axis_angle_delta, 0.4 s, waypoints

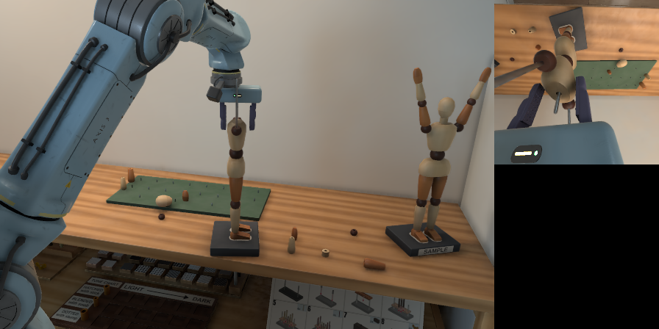R 577 -172 307, 1 0 -100, -24 97 0, 53. Camera -297 -430 541, 91 22 -34, 24 -97 2

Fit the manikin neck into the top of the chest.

position: 0.1 -2.5 6.0; rotation: -0.17 0.84 0.52 1.9
